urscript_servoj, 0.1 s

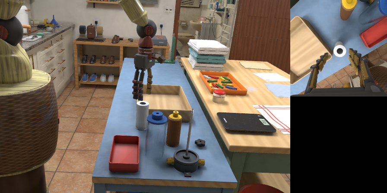R joints 5 14 36 93 -1 36 -136, 568 -47 172, 0 -1 -100, -74 -67 1, 76. Torso joints 302. Base. Camera 241 -1096 597, 28 88 -37, 96 -28 5
servoj([0.0853, 0.2523, 0.6294, 1.6226, -0.0184, 0.6293, -2.3733])
rq_move(107)
set_torso([0.302])
set_base([0.000, 0.000, 0.0000])

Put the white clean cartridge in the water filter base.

servoj([0.0865, 0.2591, 0.6332, 1.6205, -0.0101, 0.6218, -2.3813])
set_base([0.000, 0.000, 0.0002])
